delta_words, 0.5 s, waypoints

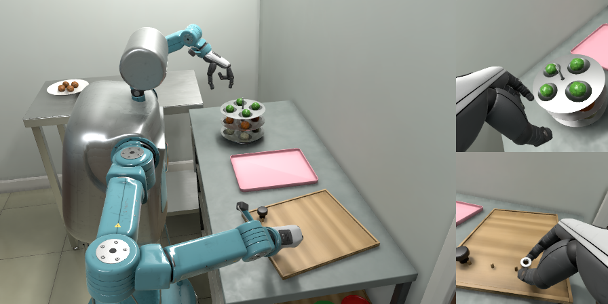R 121 734 726, -10 79 61, 99 0 16, 5, tips 15 30 124, 16 57 126, 6 44 70. L -37 601 1436, 2 99 -16, -100 1 -7, 36, tips 15 -11 124, 15 -82 125, 6 -43 74. Base. Camera 793, -1 54 84, 100 2 0

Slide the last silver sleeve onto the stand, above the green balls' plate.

R left 9 up 66 away 83 ccw 3 close 5t501514496i502487495m500500496 L left 33 down 16 away 43 tipnear 3 ccw 5 close 1t500500500i500500500m500500500
